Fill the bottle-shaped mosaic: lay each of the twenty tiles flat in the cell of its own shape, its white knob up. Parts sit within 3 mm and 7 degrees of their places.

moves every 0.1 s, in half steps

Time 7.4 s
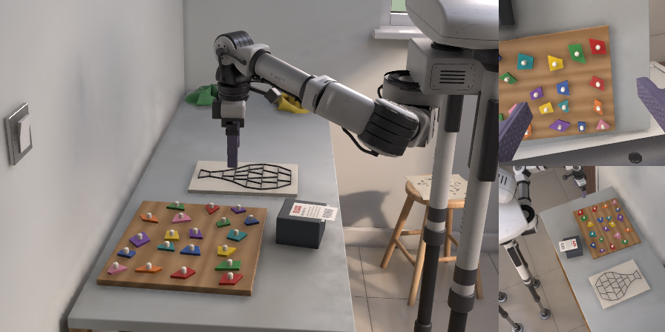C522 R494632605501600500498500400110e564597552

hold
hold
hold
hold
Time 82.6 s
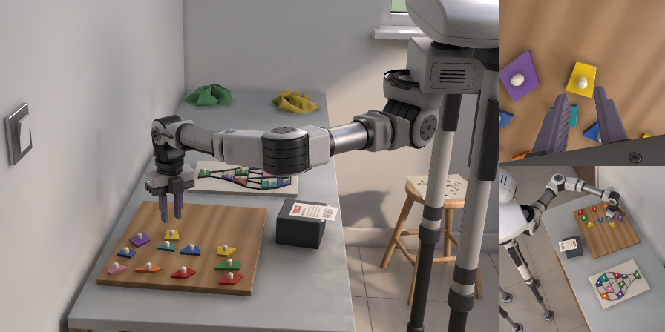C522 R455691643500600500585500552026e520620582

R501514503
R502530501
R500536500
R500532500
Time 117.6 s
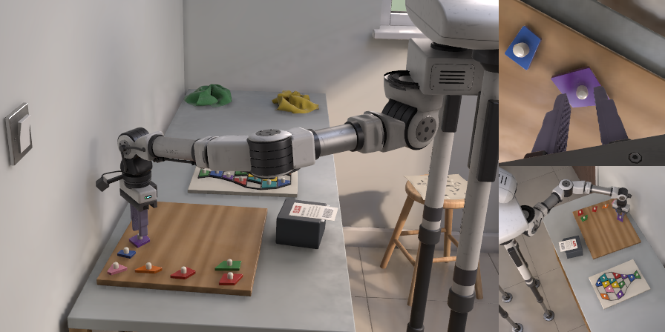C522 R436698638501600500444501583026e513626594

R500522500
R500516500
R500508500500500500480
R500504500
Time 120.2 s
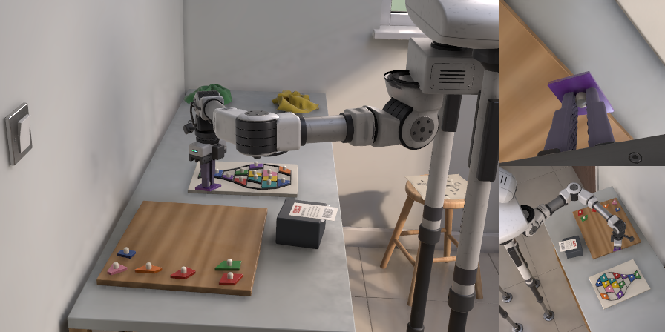C522 R477690697500600500561500580011e506621613

R571500601501560498500
R569500600500562500500
R569500600502562501500
R571500601502560501500
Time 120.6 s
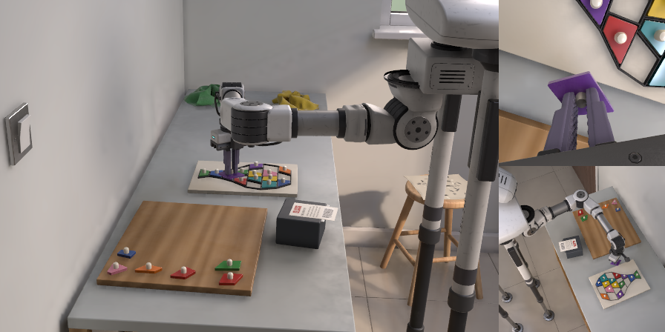C522 R493690719500600500590500543011e504621631

R571500601500560500500
R571506601500562500500
R570512598501560498500
R567516595501558498500
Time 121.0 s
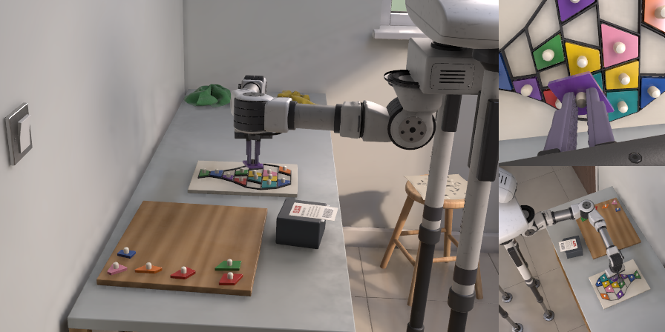C522 R508691741501600499600499498011e505622652

R562518589502554501500
R551520573502544501500
R537518553502532501500
R521510531500518500500
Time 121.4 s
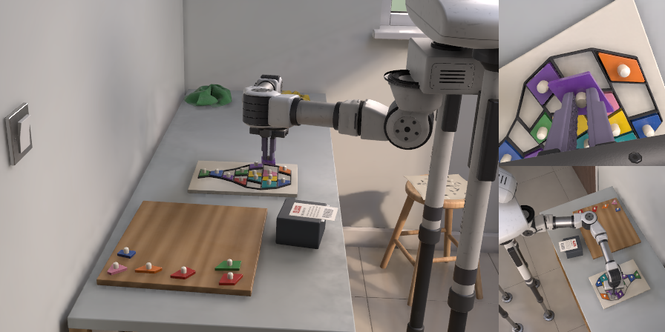C522 R519695757500600500594499465011e511625669

R510504514500508500500
R503502503
hold
R500500500
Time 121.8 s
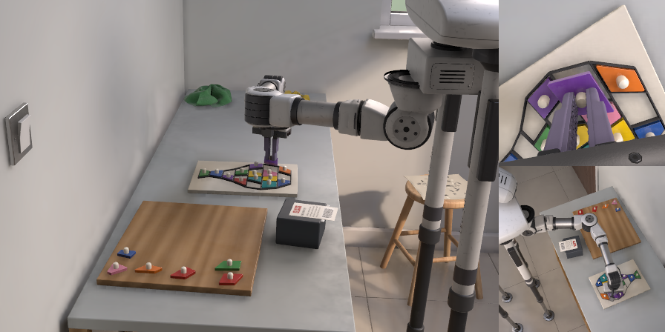C522 R520696759500600500592500462011e511625671

hold
R500502500
R500510500
R500518500
R500522500
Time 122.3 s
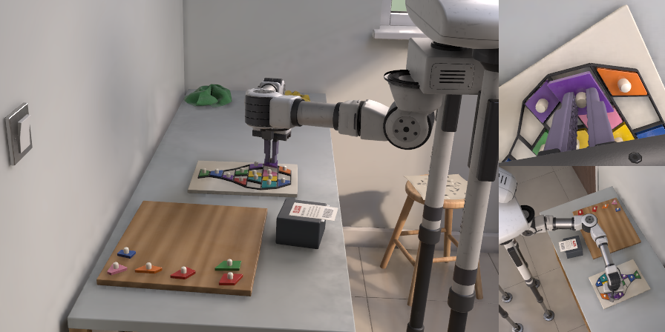C522 R521699759501600499592499462011e512627671

R500520500
R500514500
R500510500
R500508500
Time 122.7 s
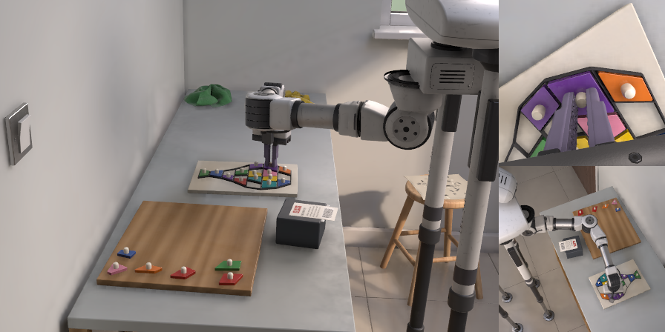C522 R521702759500600500592499462011e512628671

R500506500500500500510
hold
hold
hold
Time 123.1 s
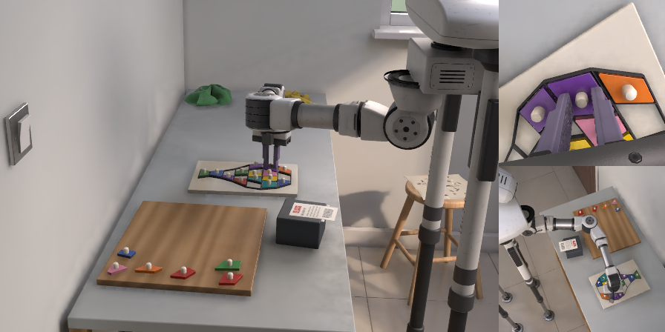C522 R521703759500600500592500462021e512629671

hold
hold
R500490500
R500476500
R499466496
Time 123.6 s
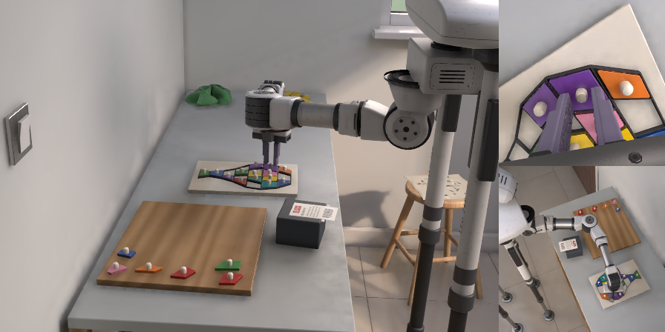C522 R521699759500600500592499462021e512627671

R498462489
R492464468e486488468
R489470445500500500505
R485478421
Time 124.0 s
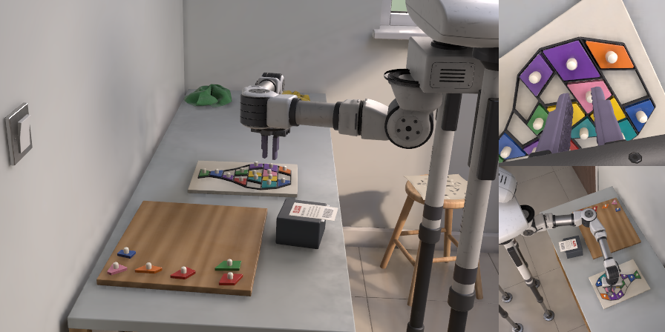C522 R519692750500600500592500462021e509624664

R481486401
R477492388
R475496381
R477500378
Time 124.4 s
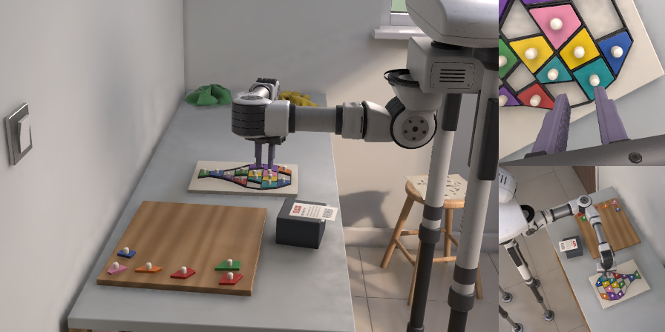C522 R514690726500600500592500462026e504621640

R477500378
R477500378
R477502378
R477502378e530500381
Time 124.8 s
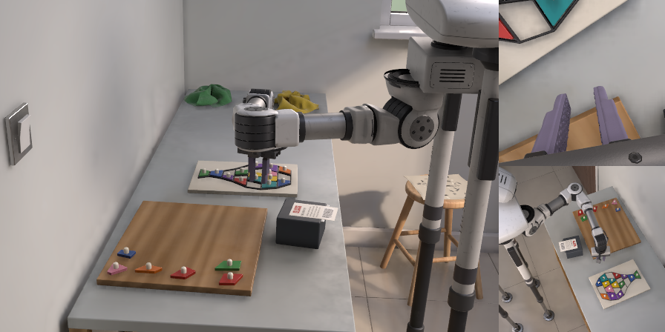C522 R509690699500600500592500462026e506619613

R475500377
R477500378
R476500380
R476500380
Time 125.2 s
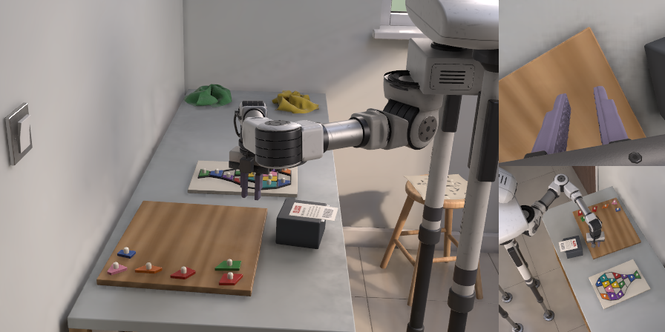C522 R504690672500600500592500462026e517618587

R476500380
R476500380
R478500378
R477500378
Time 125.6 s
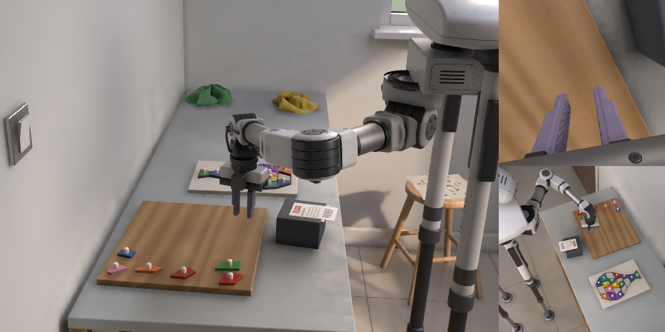C522 R500690645500600500592500462026e534616567

R476502380e580498439
R476502380e580504445
R477502382e574498456
R479502395e559494470
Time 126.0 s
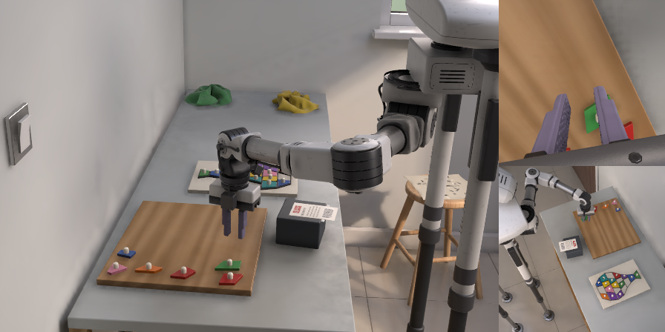C522 R495690619500600500592500462026e552615554

R483502414e548498476
R489502441
R493502466
R497502484
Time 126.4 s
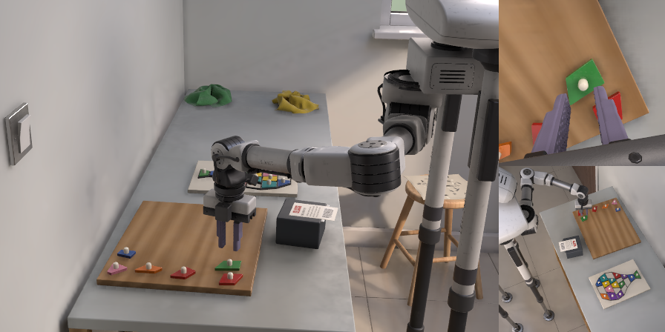C522 R492691608501600500592500462026e559615551

R499500496
hold
hold
R499516502
R500530500
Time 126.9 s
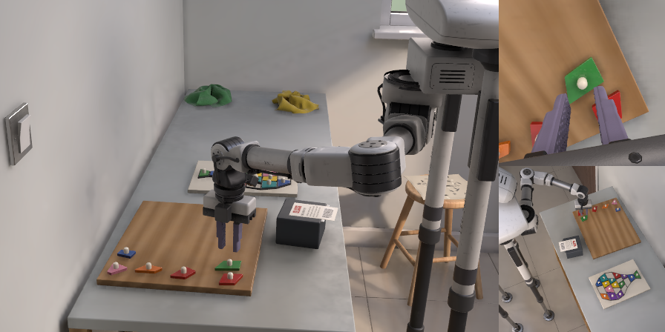C522 R492692608500600500592500462026e559616551

R500534500
R500532500
R499528502
R500522500
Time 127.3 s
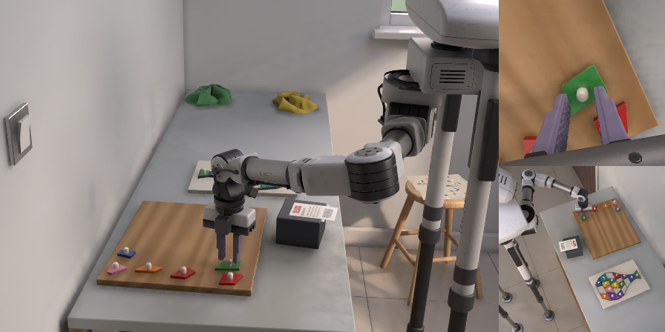C522 R492699608500600500592500462026e558619551

R500514500
R500508500500500500480
R500504500
hold
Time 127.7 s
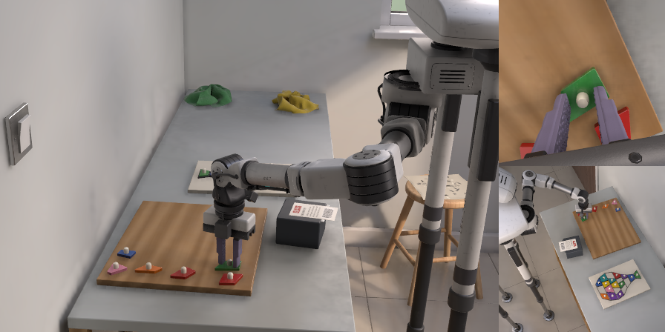C522 R492701608501600500592499462026e558620551

hold
hold
hold
hold
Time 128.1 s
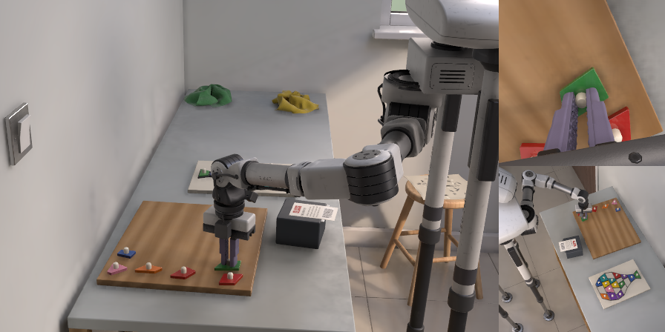C522 R492701608501600500592500462011e558620551

R500490500
R500478500
R501468504500502500500
R504464512500504500500
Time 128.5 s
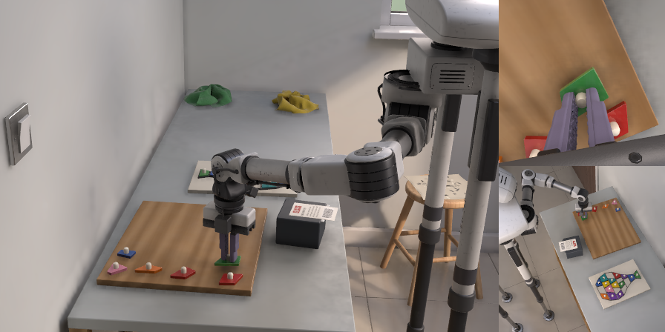C522 R492697608500600500592500461011e558618551

R510468531500512500500
R516472556500520500500
R523480582500528500500
R528486603500536500500
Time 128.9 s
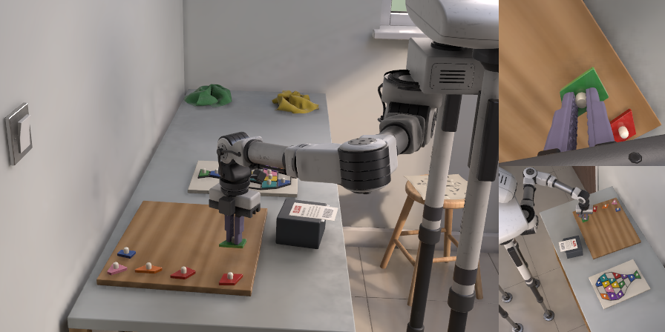C522 R496691620500600500586500448011e554615553

R532492615500540500500e431504540
R535496620501542498500e421510551
R535498624501544498500
R535500624500544500500
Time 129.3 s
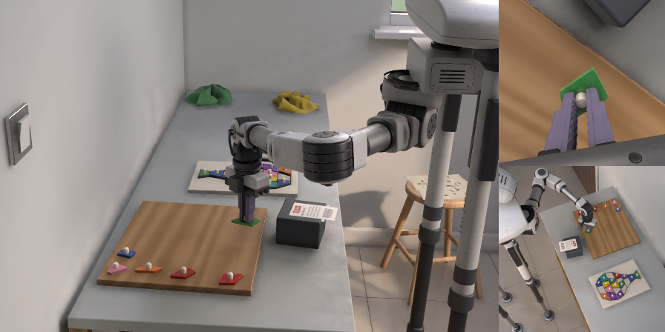C522 R503690646501600499565499424011e536615565

R535502624502544501500
R535500624502544501500
R536498622500544500500
R536500622500544500500e429514613
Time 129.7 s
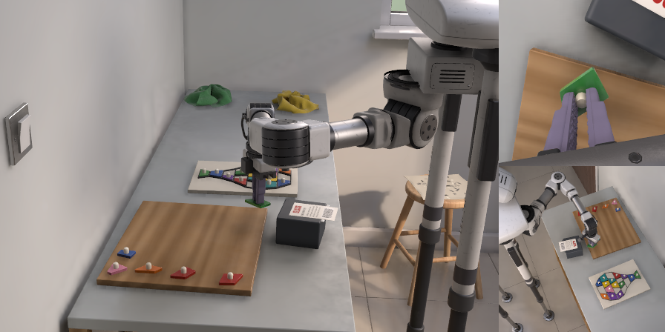C522 R511690673500600499536499407011e518616585

R535500624503542499500
R535500624503542499500
R534498624502544501500
R535500624500544500500
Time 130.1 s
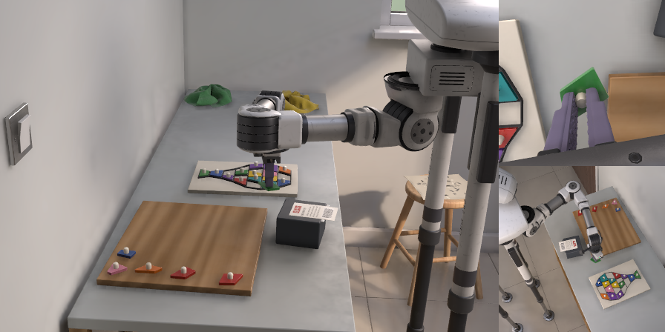C522 R518690701500600500504500400011e506619612

R536504622500544500500
R534510622502544501500
R532516617502540501500
R531520608502538501500
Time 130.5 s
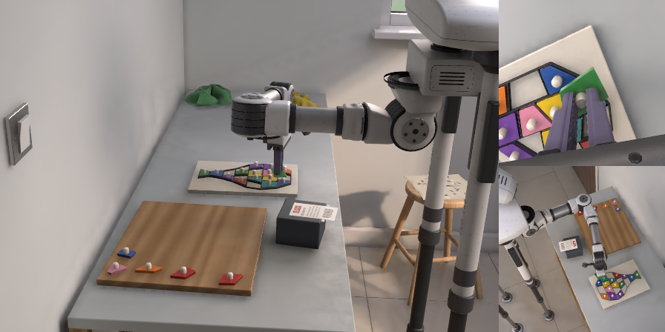C522 R526692727500600499471499404011e504621641

R525520587502532501500
R518518563502522501500
R510512537500512500500
R504506518500506500500
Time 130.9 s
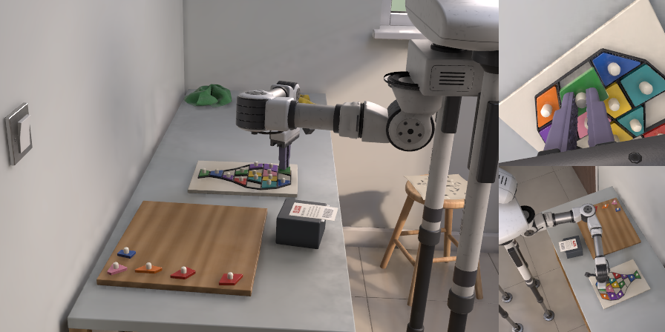C522 R530696742500600499455499411011e506623657

R500502506
hold
hold
hold
R500510500499500497500
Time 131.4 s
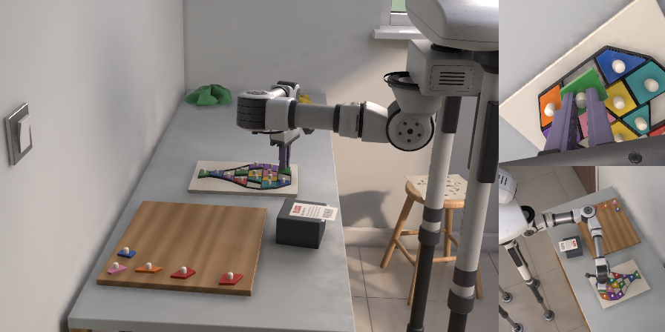C522 R530696743500600499454500411011e507624657

R500520500498498493500
R500522500
R501518498499498497500
R501514498
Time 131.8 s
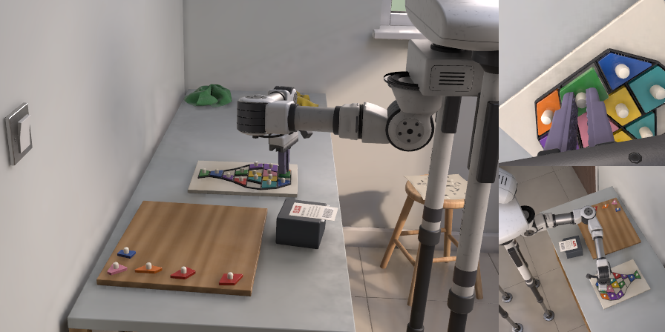C522 R530700743504600498455500411011e507626658

R500510500
R500508500
R500506500500500500510
hold
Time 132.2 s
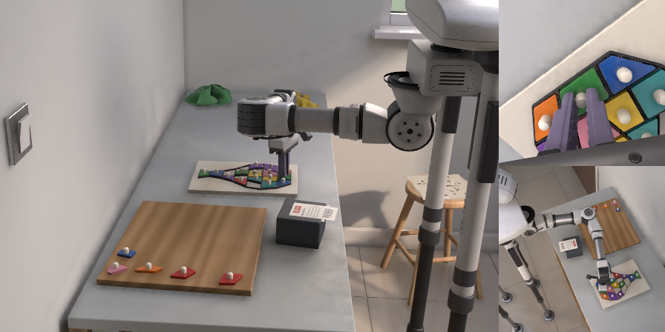C522 R530702743504600498455500411011e507627658

hold
hold
hold
hold
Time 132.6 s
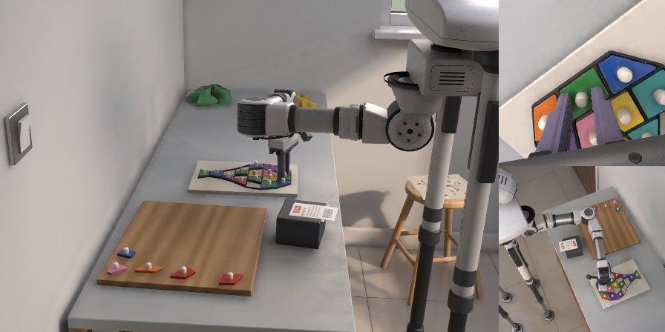C522 R530702743504600498455500411021e507627658

hold
hold
R500490500
R500478500
R497468497
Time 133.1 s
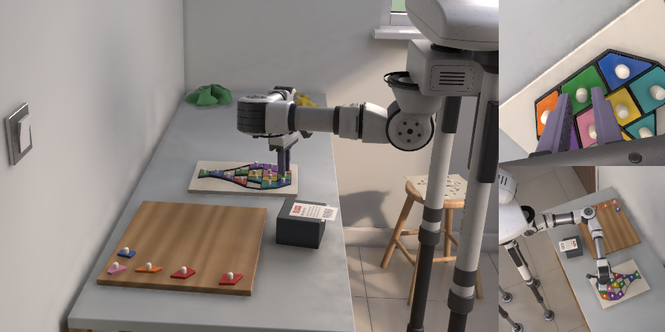C522 R530699743504600498455500411021e507626658

R493464489500498500500e496488486
R479464474500494500500
R463470455500492500505
R448480437500488500500
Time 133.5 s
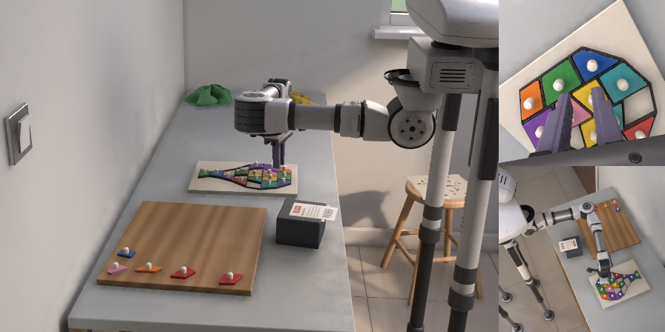C522 R524692735504600499459500409022e505623651

R434486422500484500500
R425492411500482500500
R421496403500482500500
R419498402499480502500
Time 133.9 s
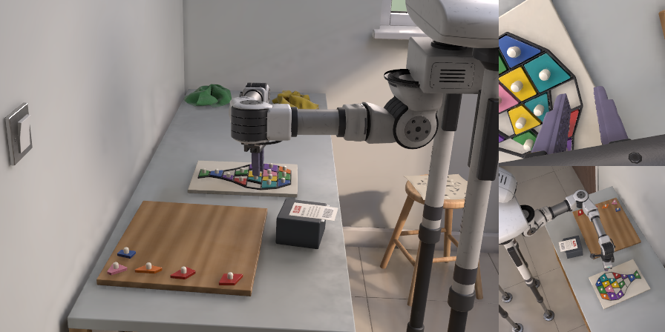C522 R508690715504600500472501404026e504621629

R419500402499480502500
R419500402499480502500
R419500402500480500500
R419500402500482500500
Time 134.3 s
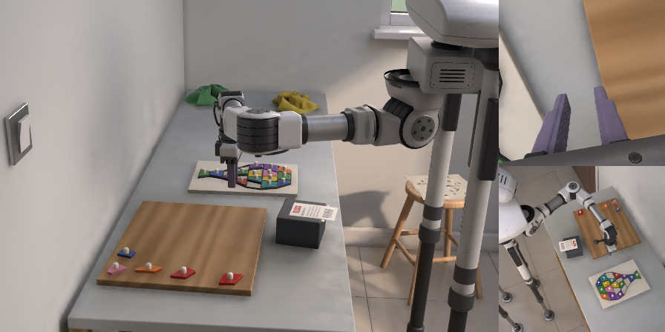C522 R490690694503600500487501401026e507619609

R419500402499482502500e525506428
R421500403497480501500e523506438
R419500402497480501500e525500447
R419500402499480502500e522494455
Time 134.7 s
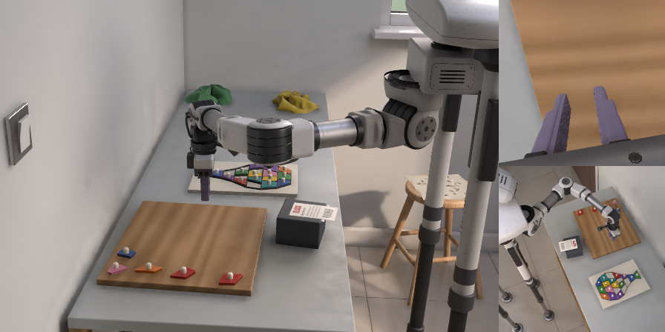C522 R473691672502600500502500400026e513620595

R419500402500480500500e519502462
R419498404499482502500
R421502403499482502500
R419500402499480502500
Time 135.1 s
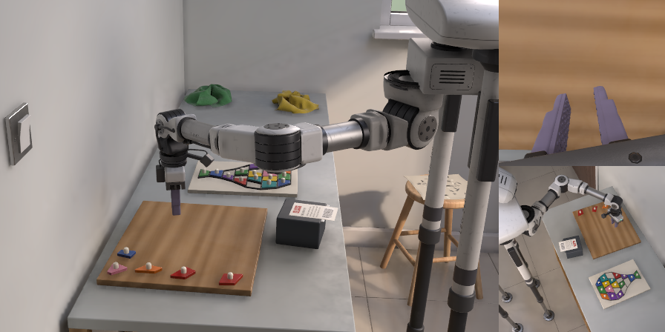C522 R455690651502600500516500401026e517620587

R419500402499480502500
R419502404499480502500
R421502405499482502500
R431502417499484502500
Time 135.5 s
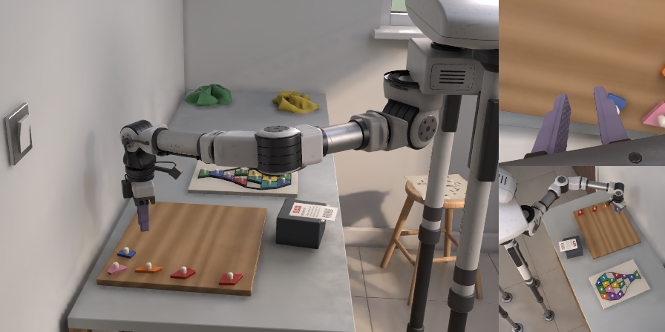C522 R438691629501600501530500405026e517621587

R443502432499486502500
R461502455497490501500
R478502473497494501500
R489500490
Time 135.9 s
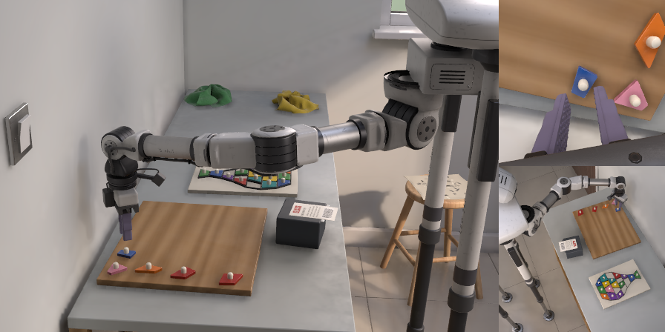C522 R431691620501600500537500407026e515623591

hold
hold
hold
R500516500
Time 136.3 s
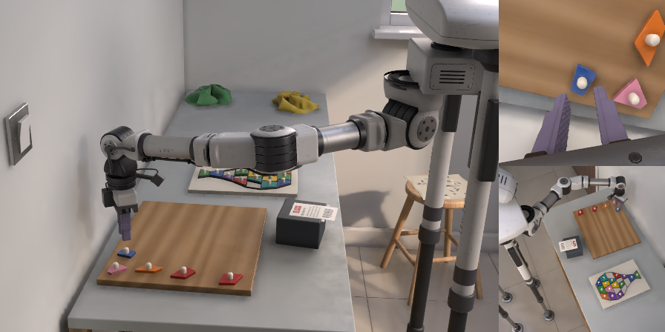C522 R430691620501600500537500407026e515622591

R500530500
R500536500
R500532500
R500528500
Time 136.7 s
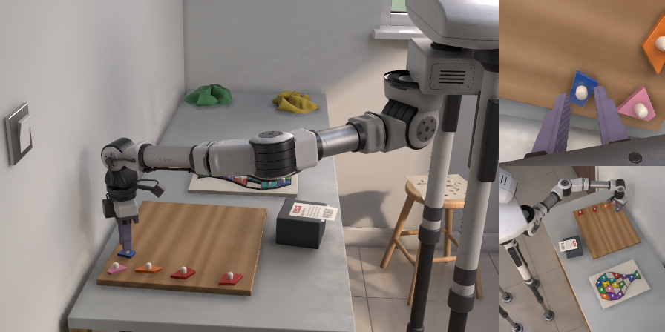C522 R431699620501600500536499407026e514626591

R499522502
R499514502
R500508500500500500480
hold
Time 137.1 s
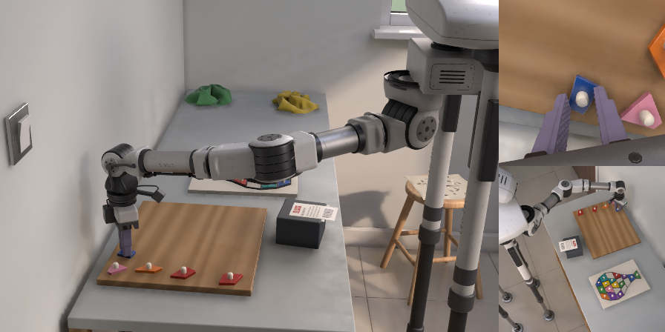C522 R430701620501600500537500407026e514628592

R500502500
hold
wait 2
R500498500
R500490500
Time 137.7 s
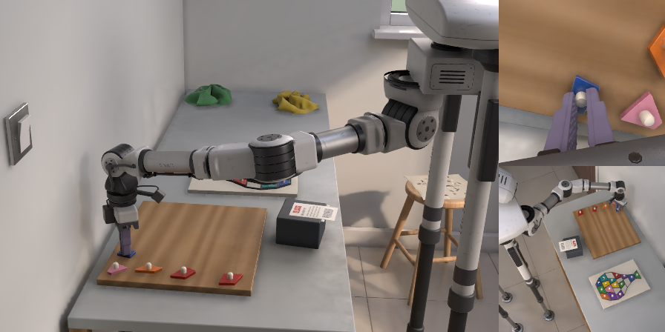C522 R430701620501600500537500407011e514628592

R502478501
R503470503
R505464510
R516466529500498500500
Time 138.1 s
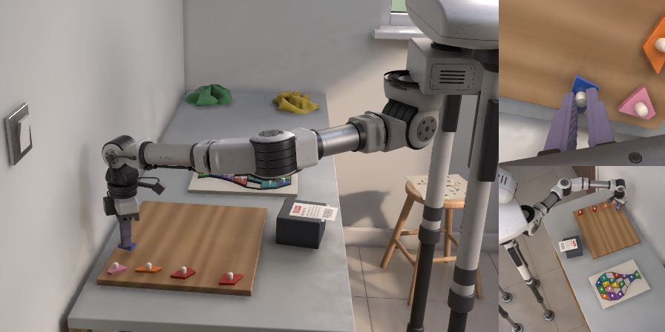C522 R431695621501600500537500407011e515625591

R527472550500496500500
R540480573500494500500
R551486592501494498500
R558492602501494498500
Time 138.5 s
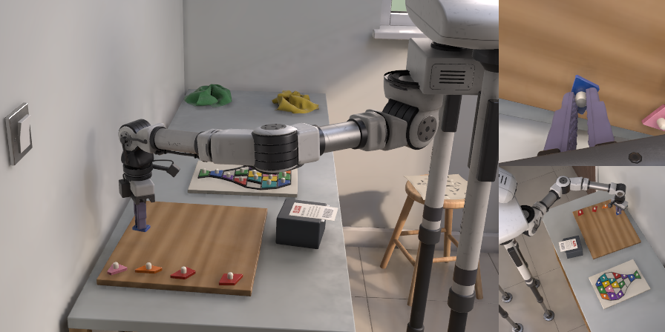C522 R439691636501600500540499408011e515621590

R562496608500492500500
R563500611502492501500
R563500611503492499500
R561500612501492498500
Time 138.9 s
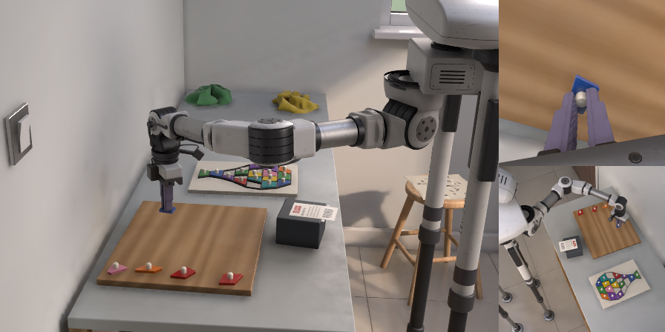C522 R453690660500600500546500411011e513619594

R561500612500494500500
R563500611500494500500
R561500610500492500500
R561500610500492500500e480506565
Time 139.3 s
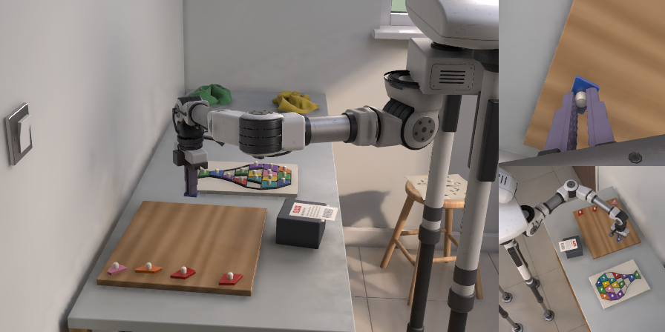C522 R466690685500600499550499414011e508619607

R561500610500492500500e480512571
R563500611501492498500
R563500613503492499500
R561506612502492501500
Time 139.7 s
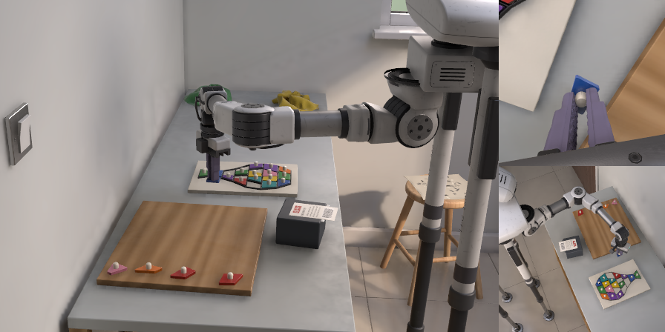C522 R480690709501600500556499417011e504620624

R561510610500494500500
R559516605500494500500
R553520597502494501500
R543520578502494501500
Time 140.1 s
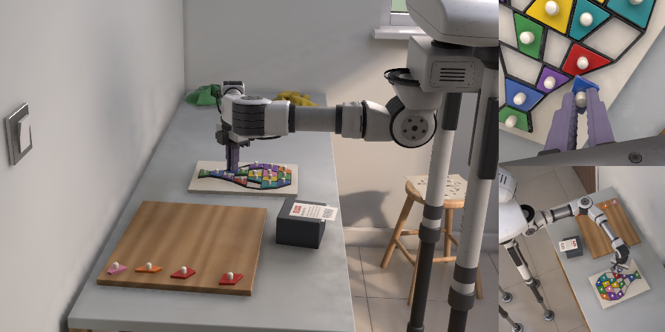C522 R493693733501600500560499420011e504623644

R533516558500496500500
R520510534500498500500
R509506516
hold
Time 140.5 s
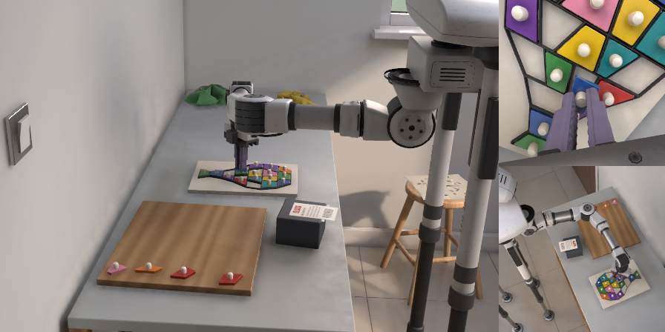C522 R497696741500600499562499421011e506624653

hold
hold
R500510500
R501520498
